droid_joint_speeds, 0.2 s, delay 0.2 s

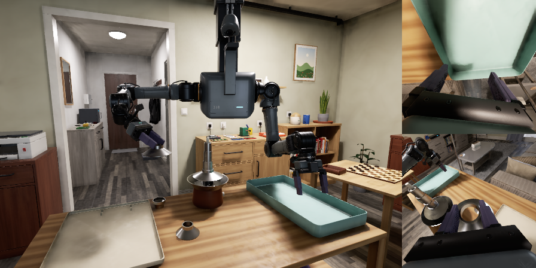R joints 88 89 -99 106 -35 37 -124, 476 -348 319, 35 77 -53, 91 -40 1, 47. L joints 5 4 -1 108 3 -95 -2, 509 274 122, 31 6 -95, -2 100 5, 94. Torso joints 440. Base. Camera 1298 -196 473, -99 3 -14, 3 100 0

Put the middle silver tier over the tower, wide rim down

[0.74, -0.35, -0.49, 0.30, -0.36, 0.36, -0.19, 0.64, 0.00, 0.00, 0.00, -0.01, 0.00, 0.01, 0.00, 0.00, 0.003, 0.000, 0.000, 0.00]
